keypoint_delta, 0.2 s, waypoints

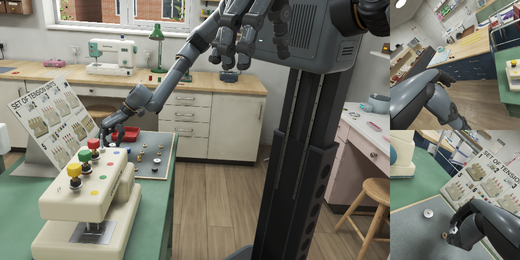R -292 527 1039, -4 100 -1, -96 -4 -28, 20, tips 17 27 124, 25 65 125, 6 62 125, -13 41 58. L 83 56 393, 0 100 0, 78 0 62, 96, tips 17 13 122, 29 -106 123, 6 -107 125, -18 -107 121. Camera 597, 2 40 92, 100 -6 0

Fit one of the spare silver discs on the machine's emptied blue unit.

R502453487487500497515501505t501509498i500496499m500495498r500501498 L500500500500500500500500500
